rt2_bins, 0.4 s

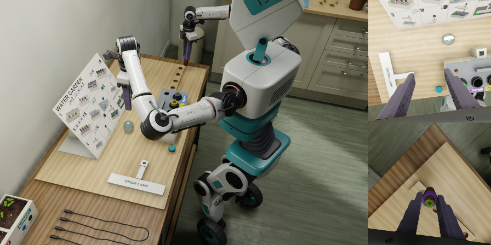R 587 -160 122, 1 0 -100, -93 37 -1, 29. L 350 442 291, 0 0 -100, 51 -86 0, 60. Base. Camera -416 1030 1148, 45 -54 -71, -73 -68 6

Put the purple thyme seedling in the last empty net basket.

0 84 108 148 128 127 128 201 128 128 128 128 128 128 135 128 128 128
